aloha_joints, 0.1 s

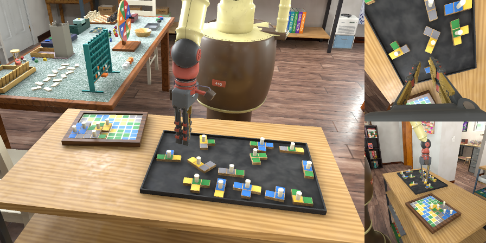R joints -4 36 31 84 0 30 93, 628 39 90, 0 0 -100, 100 2 0, 28. Torso joints 383. Camera 1436 409 668, -78 -37 -51, -43 90 0
[-0.064, 0.620, 0.534, 1.466, -0.001, 0.518, 1.618, 0.21, 0.383]

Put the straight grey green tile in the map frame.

[-0.153, 0.645, 0.521, 1.432, 0.014, 0.537, 1.694, 0.21, 0.383]
